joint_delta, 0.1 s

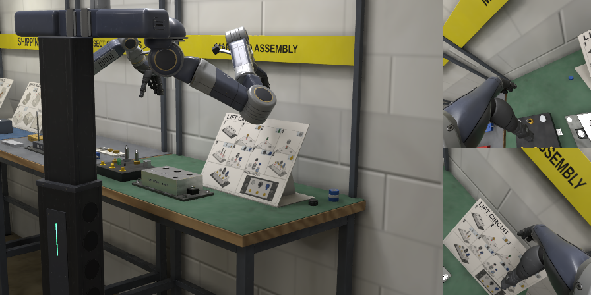R joints 55 66 -56 110 51 -99 32, 497 -260 344, 0 0 -100, 100 0 0, 96, tips 15 -12 123, 21 106 124, 4 106 125, -13 107 122, -28 104 102. L joints 46 67 -59 107 45 -98 39, 521 201 335, 0 0 -100, -100 0 0, 96, tips 15 12 123, 21 -106 124, 4 -106 125, -13 -107 122, -28 -104 102. Torso joints 775. Base. Camera -1381 -1353 571, 83 53 -18, 54 -84 0

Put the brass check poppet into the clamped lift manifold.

R502499500499500502498500 L498501500499499500501500 B500501500
